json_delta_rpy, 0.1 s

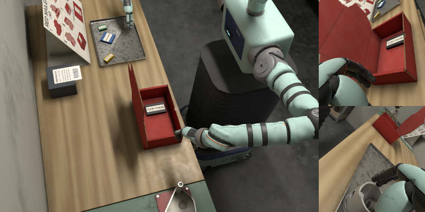R 469 -373 42, 2 8 -100, 17 98 8, 81, tips 13 -11 103, 18 88 105, 3 89 106. L 429 383 153, 0 0 -100, -61 79 0, 48, tips 13 -9 105, 18 -70 105, 3 -70 105. Base. Camera 731 837 1216, -19 -50 -85, -96 27 6

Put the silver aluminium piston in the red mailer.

{"right": {"position": {"x": 0.0, "y": -0.3, "z": -5.9}}, "left": {"position": {"x": 0.0, "y": -0.3, "z": 0.2}}}
